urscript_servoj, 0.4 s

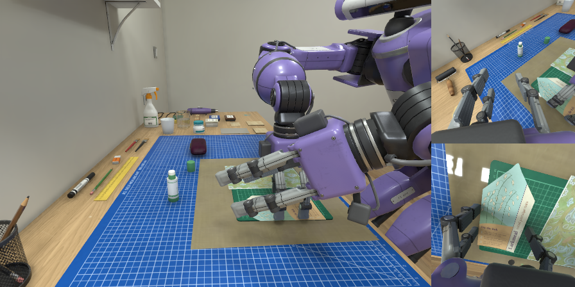R joints 126 15 -91 77 -85 75 -93, 509 243 26, -1 2 -100, 1 -100 -2, 106. L joints 10 79 24 107 102 -36 -27, 627 396 157, 75 -43 -50, -50 -87 0, 58. Torso joints 324. Camera 684 744 339, -3 -95 -31, -100 3 -1
servoj([2.1941, 0.2689, -1.5840, 1.3444, -1.4916, 1.3011, -1.6146]) # right
rq_move(45) # right
servoj([0.1761, 1.3737, 0.4242, 1.8608, 1.7791, -0.6353, -0.4740]) # left
rq_move(140) # left
set_torso([0.324])

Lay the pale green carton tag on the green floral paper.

servoj([2.1872, 0.2657, -1.5920, 1.3465, -1.5066, 1.2889, -1.6071]) # right
